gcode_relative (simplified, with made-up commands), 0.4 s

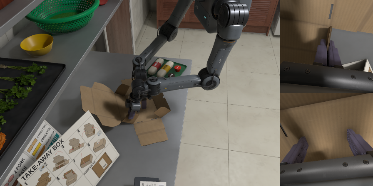R 438 62 15, 0 0 -100, -10 99 0, 94. L 526 226 71, 27 2 -96, -8 100 0, 7. Base. Camera 577 1242 1155, -8 -74 -67, -99 15 -5

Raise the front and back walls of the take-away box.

T1 G91 G1 X0.0 Y0.0 Z0.0 A0.0 B0.0 C0.0 S94.0
T2 G91 G1 X-41.0 Y-4.1 Z-15.7 A0.4 B-1.8 C0.3 S0.0
